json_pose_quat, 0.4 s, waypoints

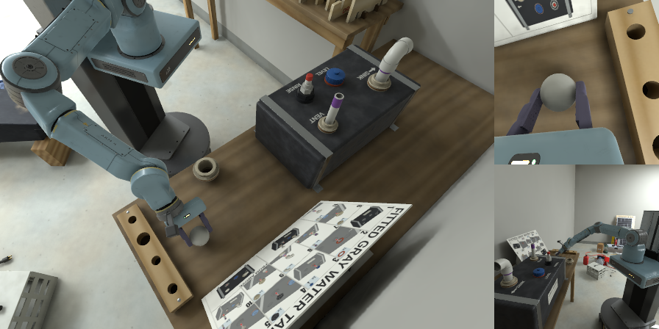R 523 -535 38, 62 -37 -70, -51 -86 0, 51. Camera 732 -648 729, -20 47 -86, 93 37 -1
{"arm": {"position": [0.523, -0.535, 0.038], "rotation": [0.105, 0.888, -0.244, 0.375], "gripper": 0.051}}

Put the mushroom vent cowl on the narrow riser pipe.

{"arm": {"position": [0.569, -0.442, 0.148], "rotation": [0.098, 0.892, -0.224, 0.379], "gripper": 0.047}}
